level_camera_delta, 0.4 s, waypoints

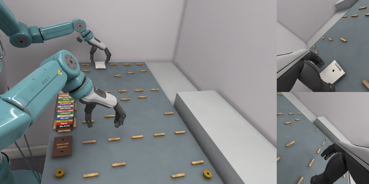R -67 409 464, 0 100 0, 97 0 24, 65, tips 16 7 124, 22 87 126, 4 87 125. L -178 464 1059, 0 100 0, -97 0 -24, 65, tips 16 -7 125, 21 -87 125, 4 -87 125. Base. Camera 512, 5 52 85, 99 -10 0

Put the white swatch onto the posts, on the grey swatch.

R500500500500500500501t500500500i500500500m500500500 L500522499500500500501t500500500i500500500m500500500
